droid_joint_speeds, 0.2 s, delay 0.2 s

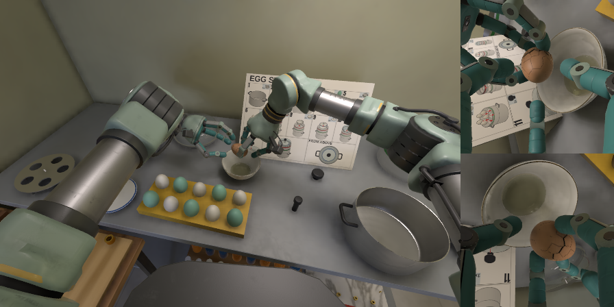R joints 86 21 -85 78 -109 85 128, 585 -14 113, 4 39 -92, 12 91 39, 39, tips 0 -26 147, 24 15 147, -25 14 147. L joints 95 -10 140 54 -30 -134 -28, 595 52 128, -15 -91 -38, -82 33 -46, 53, tips 0 35 147, 30 -17 146, -30 -17 146. Torso joints 374. Base. Head 4 44. Camera 110 6 562, 71 5 -70, 7 -100 0

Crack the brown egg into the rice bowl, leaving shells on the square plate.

[-0.01, 0.00, -0.04, 0.00, 0.02, -0.05, 0.01, 0.83, 0.000, 0.000, 0.000, 0.003, -0.005, 0.000, 0.000, 0.000, 0.000, -0.08, -0.11, -0.08, 0.01, 0.12, 0.05, -0.04, 0.62, 0.000, 0.000, 0.000, 0.000, 0.000, 0.000, 0.000, 0.000, 0.000, 0.018, 0.000, 0.000, 0.00, 0.00, 0.00]
